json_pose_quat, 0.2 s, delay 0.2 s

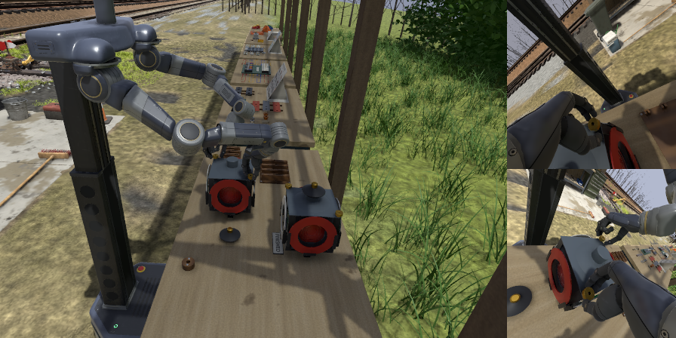R 540 -74 212, 0 1 -100, -65 76 0, 18, tips 15 30 124, 24 64 125, 6 62 125, -10 40 59, -21 40 53. L 383 82 212, 0 0 -100, 98 17 0, 31, tips 15 -24 124, 24 -70 125, 6 -70 125, -10 -40 63, -21 -39 57. Base. Camera 553 -1158 841, 0 87 -48, 100 3 5
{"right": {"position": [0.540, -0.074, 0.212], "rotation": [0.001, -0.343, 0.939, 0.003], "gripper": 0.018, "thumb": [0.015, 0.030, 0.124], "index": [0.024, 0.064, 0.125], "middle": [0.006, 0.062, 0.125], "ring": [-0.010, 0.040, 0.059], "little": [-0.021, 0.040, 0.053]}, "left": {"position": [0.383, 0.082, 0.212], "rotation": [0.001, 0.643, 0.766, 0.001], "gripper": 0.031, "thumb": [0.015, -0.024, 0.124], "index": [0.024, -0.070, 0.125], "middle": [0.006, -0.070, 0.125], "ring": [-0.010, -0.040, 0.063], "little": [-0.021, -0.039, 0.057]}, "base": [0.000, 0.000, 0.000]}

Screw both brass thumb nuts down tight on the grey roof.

{"right": {"position": [0.537, -0.074, 0.211], "rotation": [0.001, 0.045, 0.999, 0.001], "gripper": 0.002, "thumb": [0.017, 0.050, 0.118], "index": [0.022, 0.054, 0.122], "middle": [0.006, 0.053, 0.122], "ring": [-0.010, 0.041, 0.057], "little": [-0.021, 0.041, 0.051]}, "left": {"position": [0.382, 0.084, 0.213], "rotation": [0.000, 0.259, 0.966, 0.002], "thumb": [0.015, -0.025, 0.124], "index": [0.024, -0.069, 0.125], "middle": [0.006, -0.069, 0.125], "ring": [-0.010, -0.040, 0.066], "little": [-0.021, -0.039, 0.059]}}
